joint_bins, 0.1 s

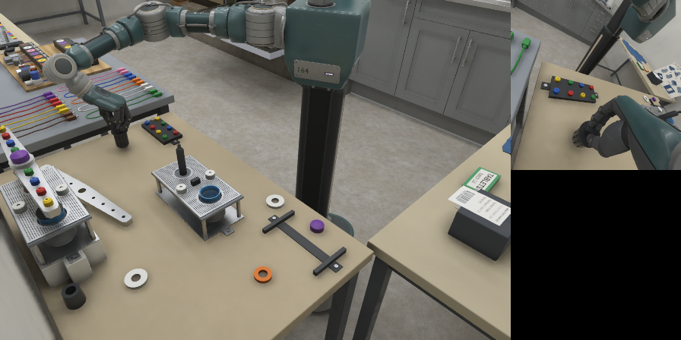R joints 91 80 -101 68 120 -107 -133, 371 -511 879, -1 1 -100, -54 84 1, 8, tips 15 35 124, 24 57 126, 7 57 125, -10 40 58, -21 39 53. Torso joints 629. Base. Camera 1111 269 1458, -73 -32 -60, -40 92 -1

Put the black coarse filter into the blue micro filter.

134 127 134 129 126 116 131 0 128 128 128 128 128 128 128 128 128 128 128 128 128 128 128 128 128 128 128
